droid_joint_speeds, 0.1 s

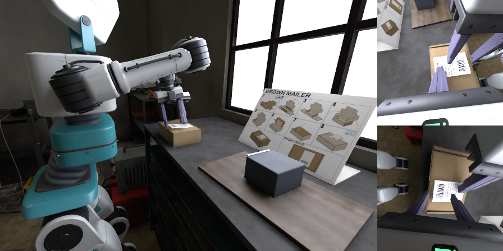R joints 107 9 -96 100 96 -84 2, 416 26 96, 18 -1 -98, 98 -3 18, 70. L joints 85 40 -81 93 109 -69 -43, 491 52 87, -1 -58 -81, -100 3 -1, 0. Torso joints 343. Base. Camera 69 -731 324, 48 83 -28, 87 -49 1

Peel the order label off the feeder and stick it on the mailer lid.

[-0.27, -0.06, 0.05, -0.56, 0.38, -0.18, -0.50, 0.29, 0.00, 0.00, 0.00, 0.00, 0.00, 0.00, 0.00, 1.00, 0.000, 0.000, 0.000, 0.00]
